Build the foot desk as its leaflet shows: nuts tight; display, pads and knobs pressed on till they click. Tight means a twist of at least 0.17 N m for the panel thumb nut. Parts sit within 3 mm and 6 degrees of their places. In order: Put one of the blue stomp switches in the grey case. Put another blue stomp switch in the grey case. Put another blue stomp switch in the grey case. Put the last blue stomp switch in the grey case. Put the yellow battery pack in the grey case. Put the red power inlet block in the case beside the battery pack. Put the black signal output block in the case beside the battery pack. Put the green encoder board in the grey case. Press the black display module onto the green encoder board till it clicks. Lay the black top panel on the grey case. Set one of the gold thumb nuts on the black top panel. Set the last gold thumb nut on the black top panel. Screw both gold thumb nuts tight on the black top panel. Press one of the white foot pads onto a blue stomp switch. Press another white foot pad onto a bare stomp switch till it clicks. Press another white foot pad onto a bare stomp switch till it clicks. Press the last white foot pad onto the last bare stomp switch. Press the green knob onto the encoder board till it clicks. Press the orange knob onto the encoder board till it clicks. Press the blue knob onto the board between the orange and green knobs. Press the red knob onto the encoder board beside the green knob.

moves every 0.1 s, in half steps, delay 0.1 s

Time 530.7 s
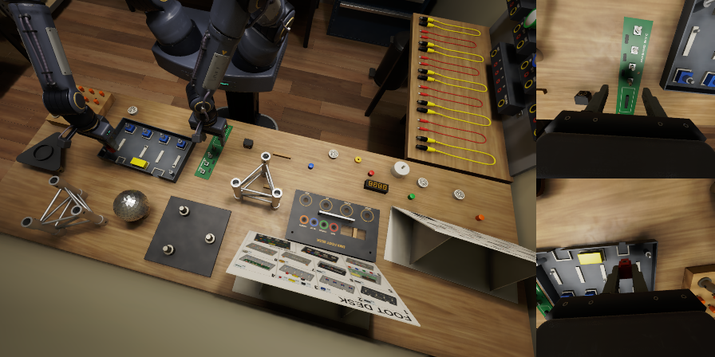C566 R371697362501600500405500532021e367579414 L463697374500600501404500529061e495567383

R501522487 L610502529e546482512
R500510496 L589502525498498499500e538486510
L573502521e528492507
L550502512e520496505
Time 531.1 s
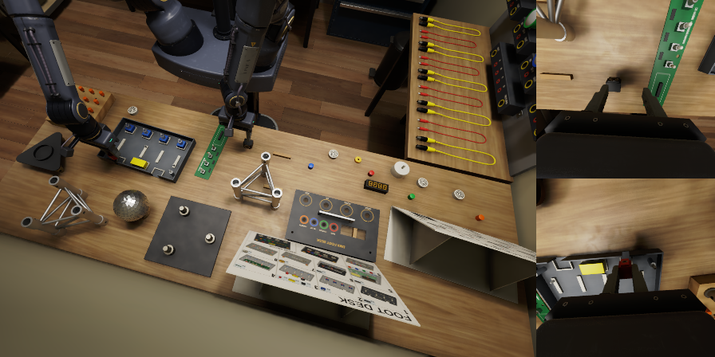C566 R371700360500600500405500532021e367582412 L481698378500600500404500528061e502564385

L530500508e511498501
L516500504e504500500
hold
hold
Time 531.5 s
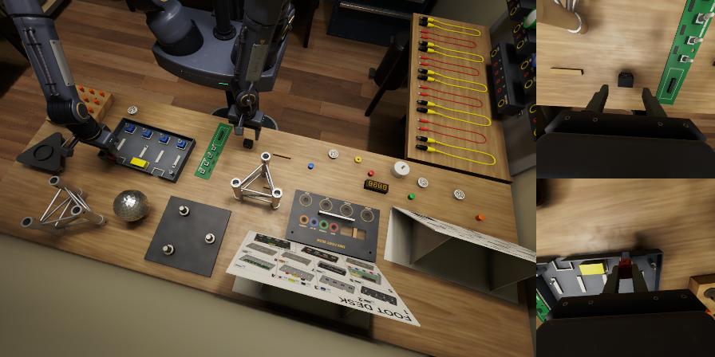C566 R371700360500600500405500532021e367582411 L487698379500600500404500528061e505564386

hold
hold
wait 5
R500510504499500502500 L501514503500500500494
R500520504 L501528503
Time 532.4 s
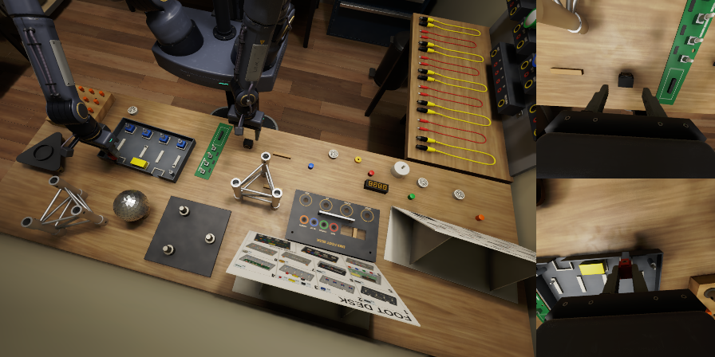C566 R371700360500600500405500532021e367582411 L487699380500600500404500528061e503564385

R501520503 L501544503
R499512502 L501548503
R499508502 L501544503
R499506502 L501532503
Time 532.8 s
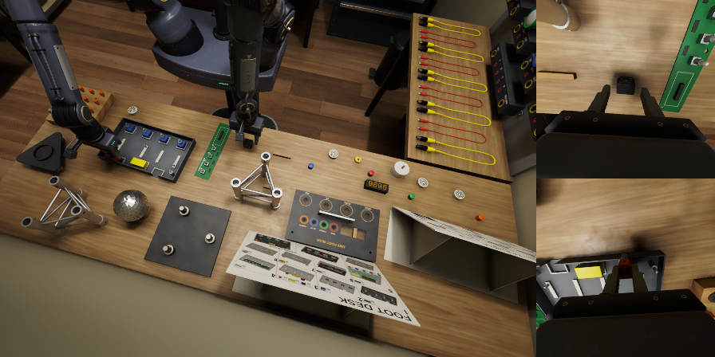C566 R370704361500600499405500532021e367584410 L487709380500600500404500528055e489572381

R502502501 L503520504
L503512504
hold
hold
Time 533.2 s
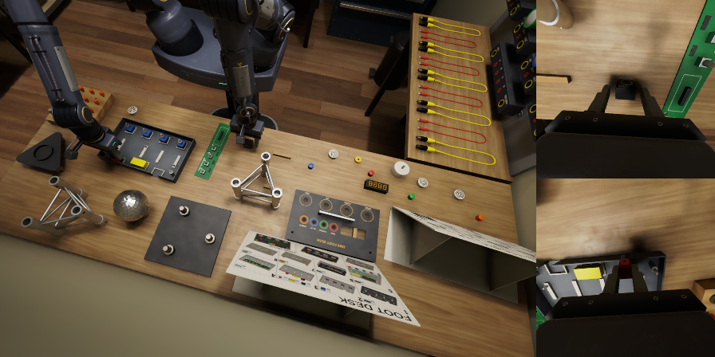C566 R370705360500600499405500532021e367584409 L487712380500600500404500528055e483575380

hold
L502500501
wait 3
R502512501 L501500503500500500460
R500524500 L501500503500500500460
R499524502 L499500502500500500460
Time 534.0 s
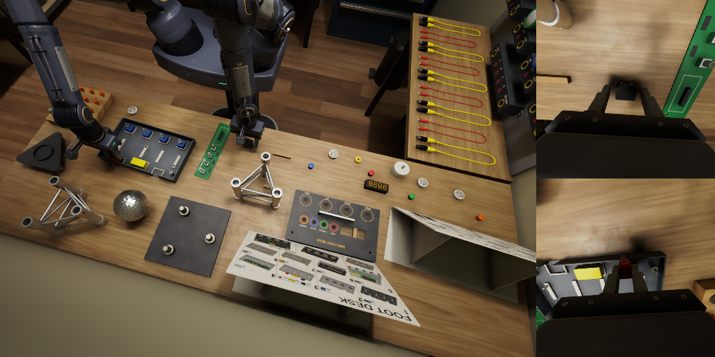C566 R371705360500600499405500532021e367585409 L487712380500600500404500528055e483575380

R499516502 L500498500500500500460
R501512503 L502498501500498500465
R502510501
hold
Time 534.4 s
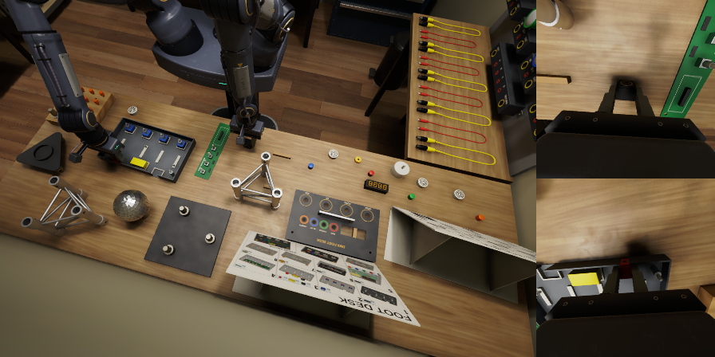C566 R370710360500600499405500532021e367588407 L487712380500600500404500528033e483575379

hold
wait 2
R501500503500502500510
hold
hold
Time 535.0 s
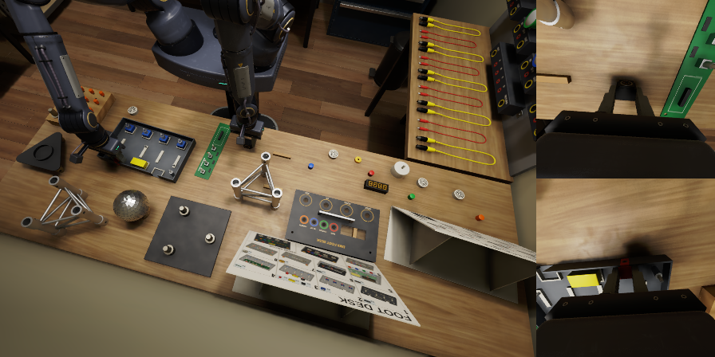C566 R370710360500600500405500533021e367588407 L487712380500600500404500527033e484575379

hold
hold
R500500500
R500486500 L499486502
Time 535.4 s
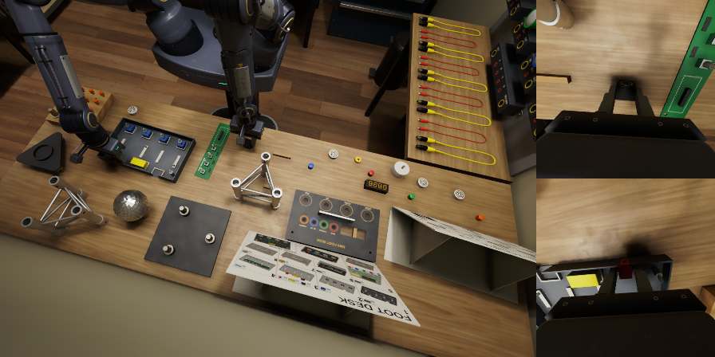C566 R370711360500600500405500533031e367588407 L487712380500600500404500527033e484575379

R502462501 L493464501
R505434507499494502500 L474446493499502502500
R512418520500482500500 L449442481
R520430539500464500500e490448550 L421448469500502500500
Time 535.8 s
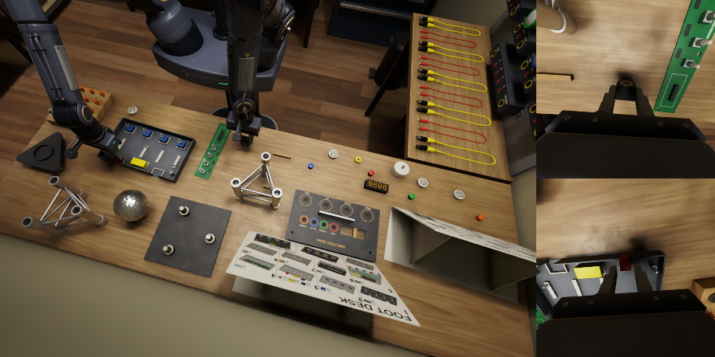C566 R371699362499600499404499527031e367580412 L481703378500600500404500528033e497567383

R528468560500444500500 L403460464
R536498575500428500500 L390472459
R538510579501424498500 L390484459500502500500
R541512583500424500500 L387490457e458534477
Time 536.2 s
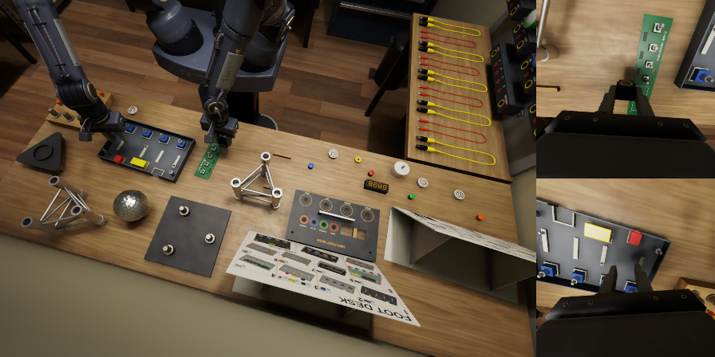C566 R378696376500600499402500481031e365574420 L460696369501600500404501529033e495569381

R539512582500426500500 L388494458499502502500
R541512583502424501500 L388494458
R540510580502424501500 L388494458499502502500
R538510579502426501500 L387494457
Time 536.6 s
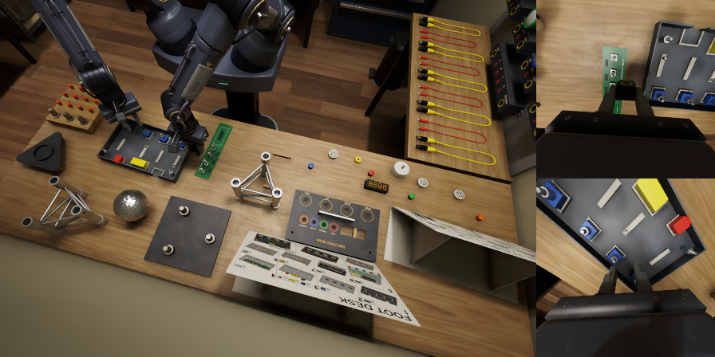C566 R385699390500600499421499438031e366571422 L439695362500600500405500530033e488575378

R534510570500436500500 L391496457499502502500
R529508558500446500500 L396494460499502502500
R525506549500456500500e508500493 L403496464
R519504536500468500500e503502495 L421504469
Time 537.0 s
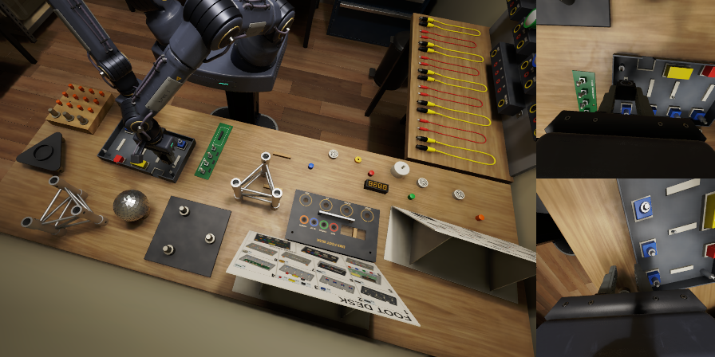C566 R392701404500600499459499409031e370569421 L414694352500600501405500531033e472588376

R511502522500482500500e503502495 L446520479
R508502511502490501500e503502495 L468526487499502502500
R504500505e501502498 L487520495
R503500502500500500500e498502499 L498510499
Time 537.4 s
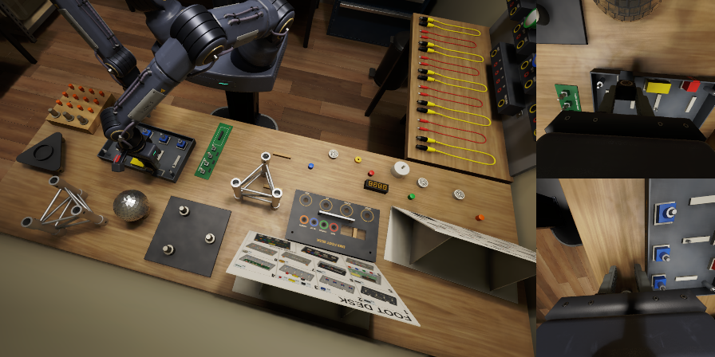C566 R394701407500600500468500405031e370569421 L406699349500600500405500532033e466595375

R502498501e498500499
Re499500497 L502500501
hold
hold
hold
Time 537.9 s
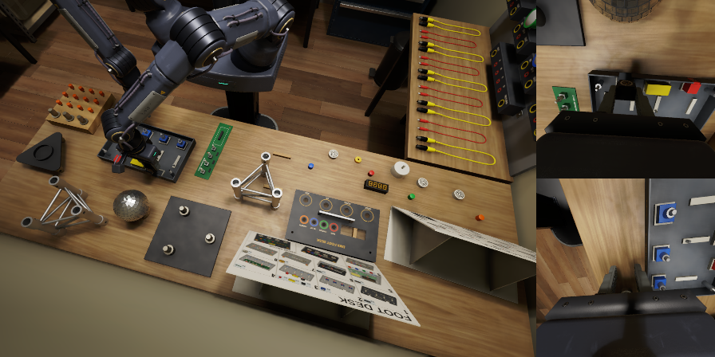C566 R394701407500600500468500405031e371569421 L406700349500600500405500532033e465596375

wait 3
L503510502498498499500
L506522501
L506522501
L504512500
L502506501
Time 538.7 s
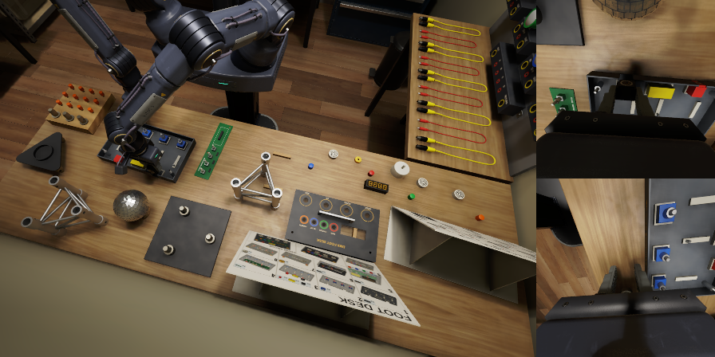C566 R394701407500600500468500405031e371569421 L406703349500600500405500531033e464598375

L502506501
hold
hold
hold
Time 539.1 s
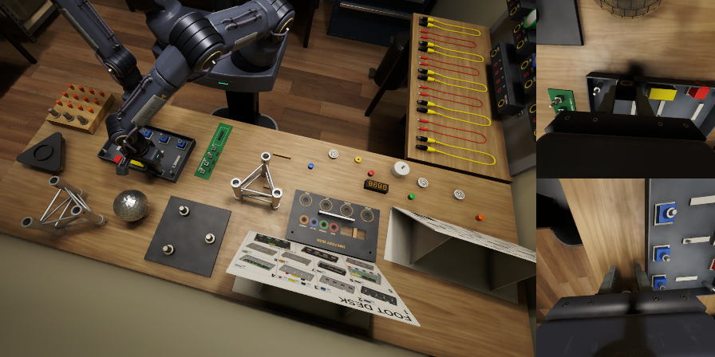C566 R394701407500600500468500405031e371569421 L406705349500600500405500531033e464599375

hold
hold
L502510501
L502522501
L502524501
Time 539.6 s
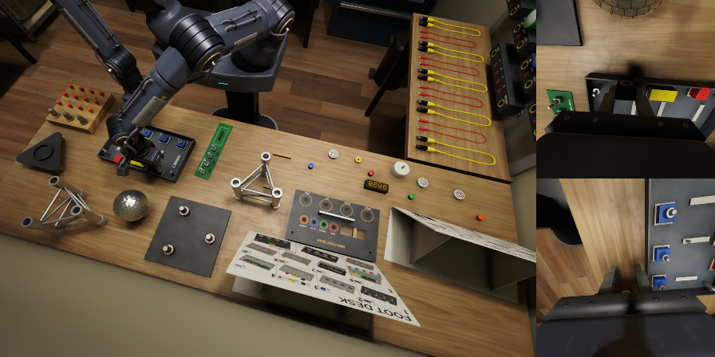C566 R394701407500600500468499405031e371569421 L406707349500600500405500531033e463600374

L502518501
L502512501
L502510501
L502506501
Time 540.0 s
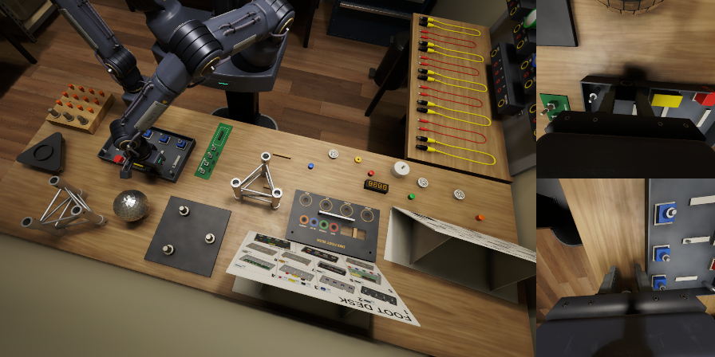C566 R394701407500600500468499405031e371569421 L406710349500600499405500531033e463603374

hold
hold
R502500501500500500494 L502498501500500500510
hold
hold
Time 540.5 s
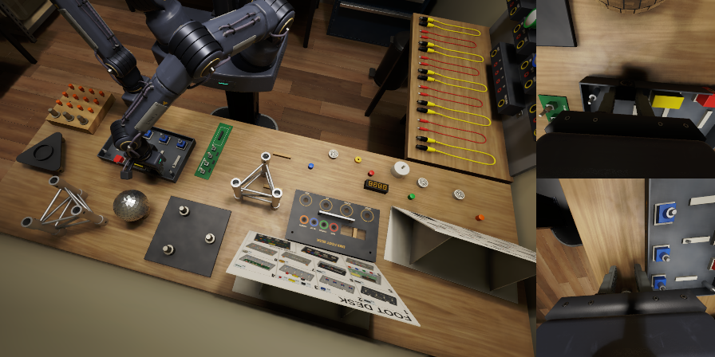C566 R393701407500600500468500405025e370569421 L406710349500600500405500531041e462603374

R503498504
L502494501
L502474501
L503448502
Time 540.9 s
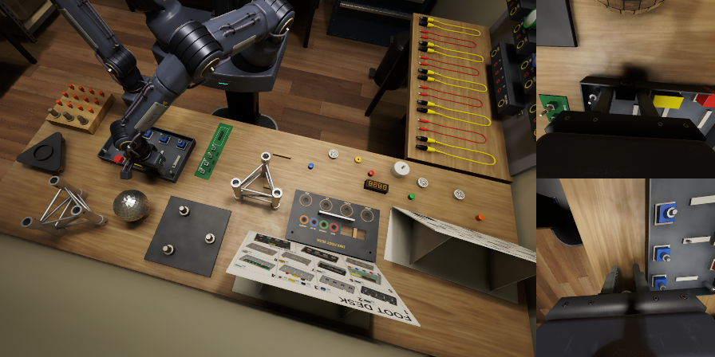C566 R394701407500600500468500405025e371569421 L406709348500600500405500531043e463602374

L518422501e531450501
L538412501
L575426496
R505498498 L605452497
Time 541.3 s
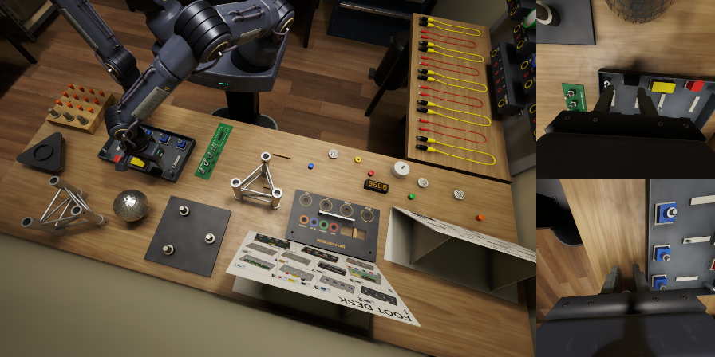C566 R394701407500600500468500405025e370569421 L411694348500600499405500531043e469593375

R522498489 L620468494501498498500
R544496479 L626470493
R570492466 L627470494
R585490456 L624472496e595460510
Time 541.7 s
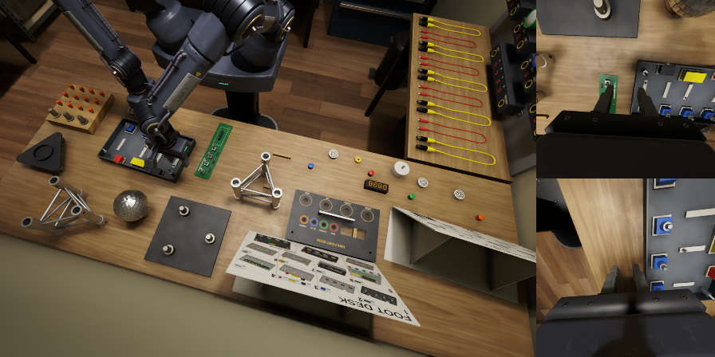C566 R399701404500600500468500405025e373569419 L436687347500600499405501530043e486579375

R597490449 L622472495
R600490448 L620472494
R601490447 L620472494500498500500
R601490447 L621472497
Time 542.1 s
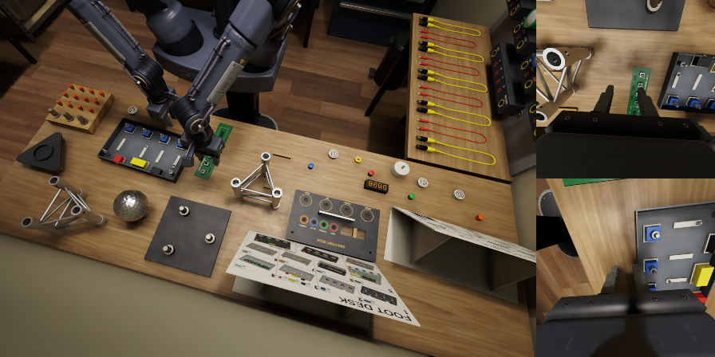C566 R422699392500600500468500405025e385573408 L464681345500600499405500530043e510569380

R601490447 L619472496
R601490447 L622472495
R595490450 L625478494
R582490456 L624486496
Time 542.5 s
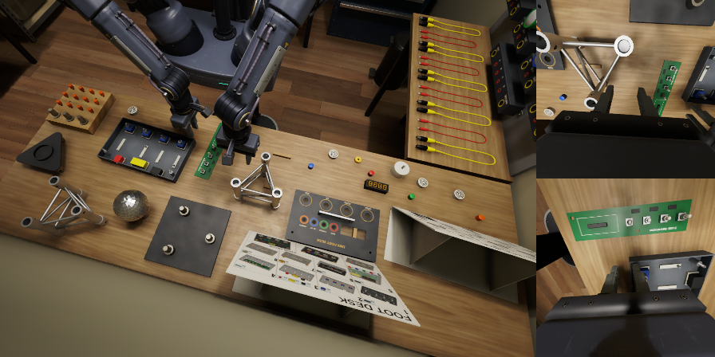C566 R442697380500600500467500405025e397578401 L489676343500600499405500530043e525564389

R568492465 L625492494
R550494473 L620498494
R532496484 L622506495501498498500e551508519
R518498492501500498500 L622514495
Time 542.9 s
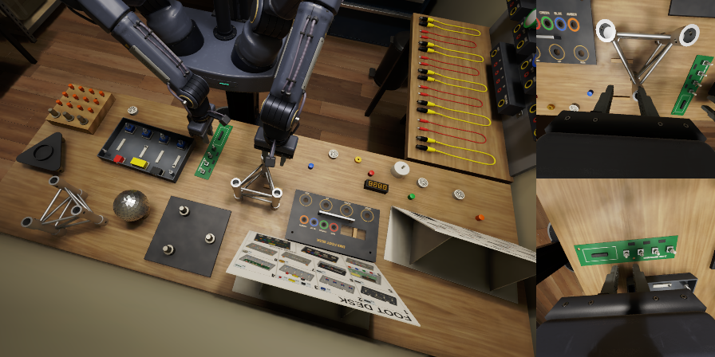C566 R454696374500600500467500405025e404581398 L515676342500600500404500529043e537563395

R505498498 L619522496
L618528495
L619530496
L620530494
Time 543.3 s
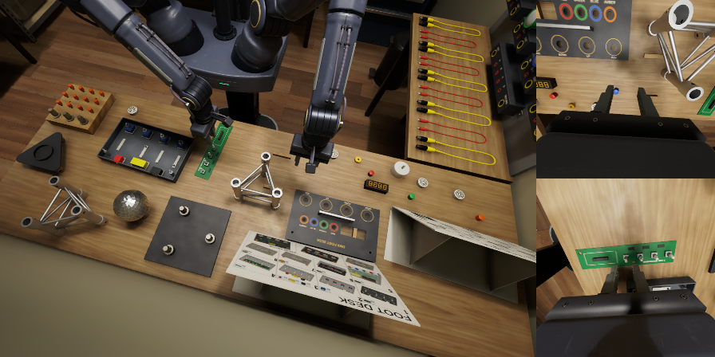C566 R455696373500600501467501405025e404582397 L540682340500600500404500529043e546568396

L619530496
L618530495498498499500
L618530495
L618530495
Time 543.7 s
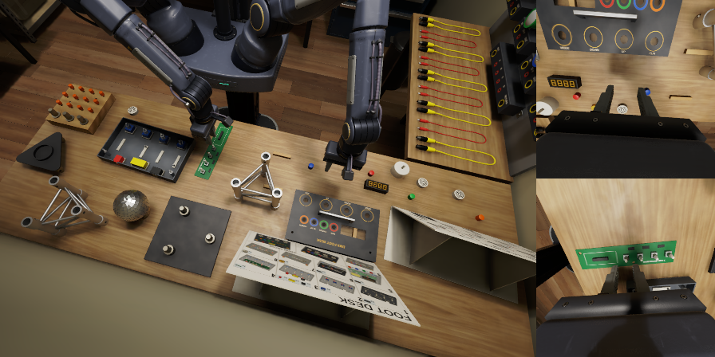C566 R455696373500600500467501405025e404582397 L565688338500600500404500528043e555576395

L619530496e552558497
L619530496
L609528497500498500500
L596524497
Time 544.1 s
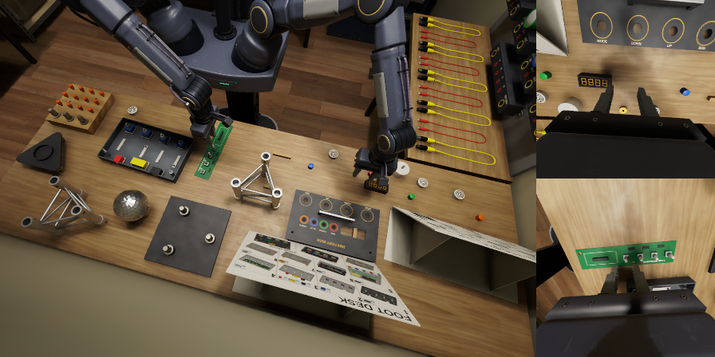C566 R455696373500600500467500405025e404582397 L589695337500600500404500528043e565588394

L577518497
L558512498
L537506500
L521504500
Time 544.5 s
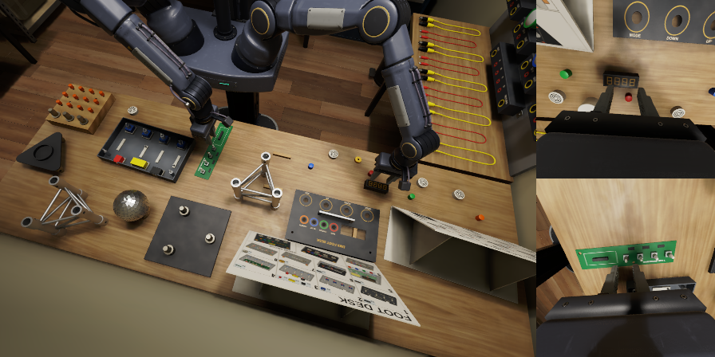C566 R455696373500600500467500405025e404582397 L602698336500600500404500528043e569596393

L509500500
hold
hold
hold
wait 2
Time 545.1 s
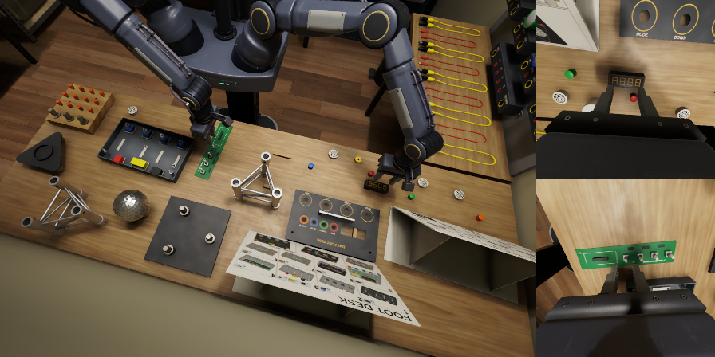C566 R455696373500600500467501405025e404582397 L604699336500600500404500528043e570598393

hold
L496496503
R496498503
L496498503
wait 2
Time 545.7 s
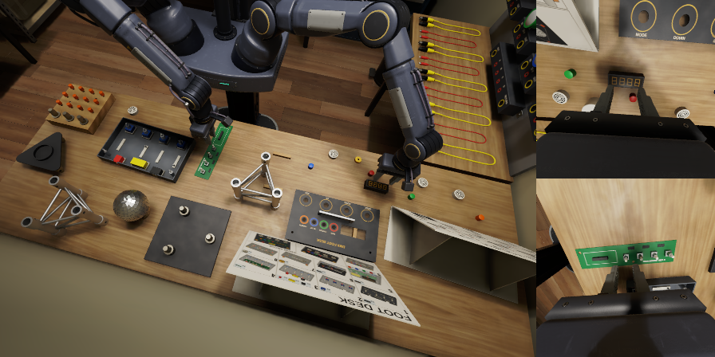C566 R454695374500600500467501405025e404582397 L604699336500600500404500528043e569598393

L498498503500500500540
L498496503500500500540
L499496502500500500540
L499498502500500500540
L497498501500500500540
L499498502500500500540
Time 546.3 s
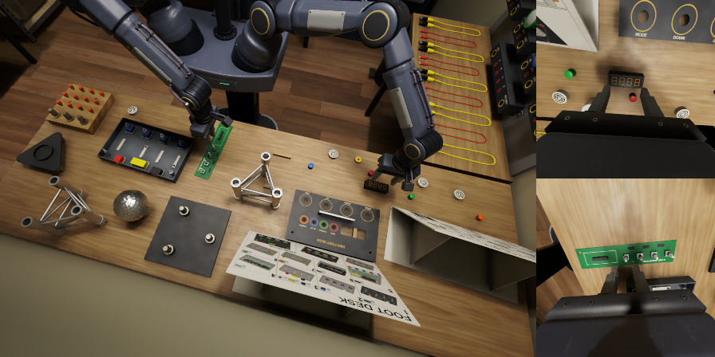C566 R454695373500600500467501405025e404582397 L604699336500600500404500528068e569598393

hold
hold
hold
hold
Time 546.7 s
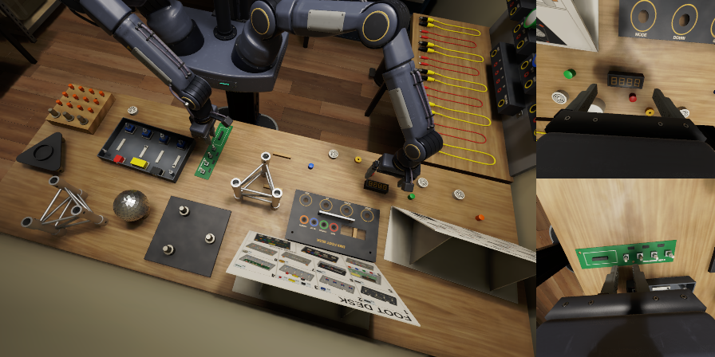C566 R454695374500600500467501405025e404582397 L604699336500600500404500528101e569598393

R499502502 L498498503
R499518502e503516490 L497510501
R497536501e509526484 L497526501
R497556501499498502500e517536478 L497544501
R497564501e523542476 L497550501
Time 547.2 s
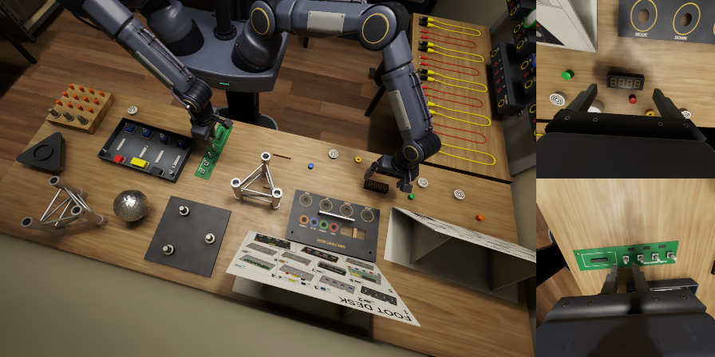C566 R454699373500600501467501405025e404584396 L603701336500600500404500528101e570600392

R498560503 L497546501
R499542502 L497532501
R499524502498500499500 L499518502498502499500
R499516502 L499510502
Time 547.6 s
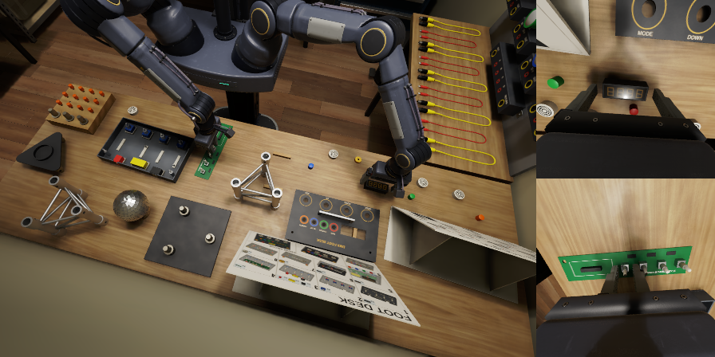C566 R454711373499600500468500405025e408592392 L603711335500600500404500528101e571606390

L499502502
hold
hold
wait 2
R498500503500500500475 L498498503500500500460
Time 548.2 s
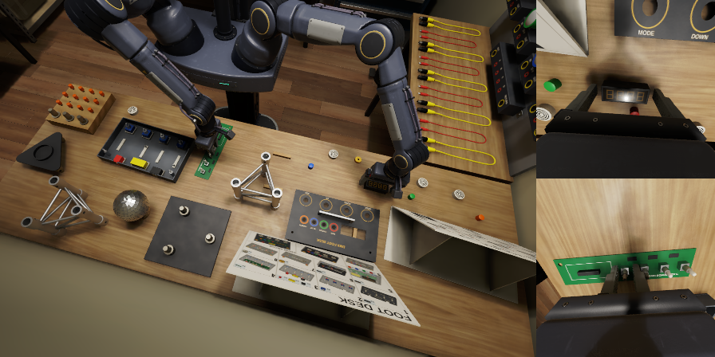C566 R454713373500600500468500405025e409593391 L603712335500600500404500528101e571607390

L498498503500500500460
L499498502500500500460
R499498502
hold
L498498503500500500460
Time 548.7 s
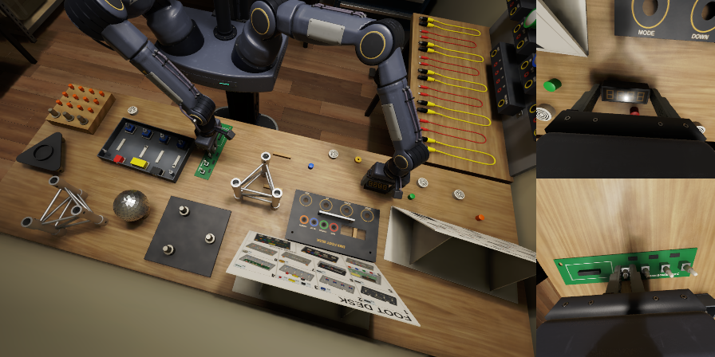C566 R454713373500600500468500405013e409593391 L603712335500600500404500528080e571607390

L498498503500500500490
L498498503500500500490
R496486503500502500500 L496484503500500500490
R492464502500506500500 L491460504
R477440501498516499500 L469438510
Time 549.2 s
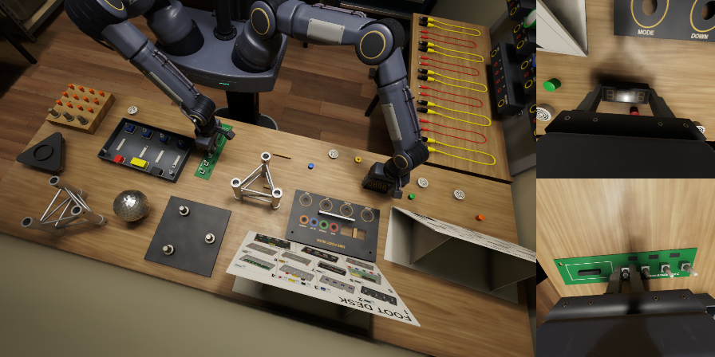C566 R454713373499600500468500405013e409592391 L603712335500600500404500528079e571607390

R453426499500534500500 L436434519
R429432497500550500500 L406446528
R413450495500564500500 L388460531500502500500
R404472495500570500500 L379474535e463432513
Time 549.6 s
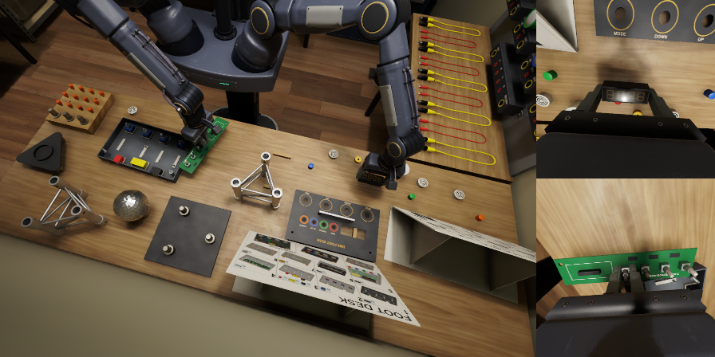C566 R443698372500600499443499418013e398579400 L589699339500600500404500528079e564587394

R400488494500574500500 L372484536
R402498495500572500500 L375490535502502501500
R402502495500572500500 L377492534
R402502495500572500500e455494518 L375494535
